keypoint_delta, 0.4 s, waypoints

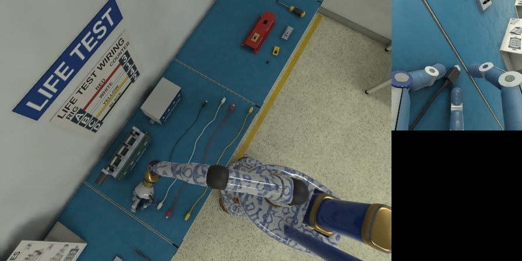R -291 1114 -124, -43 52 -73, -88 -41 23, 36, tips 0 -26 147, 23 13 146, -23 13 146. Base. Camera 1139, 0 97 23, 100 0 0

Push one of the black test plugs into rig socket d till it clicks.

R499504496495498500503502498t500503500i498499500m503498500 B500500500
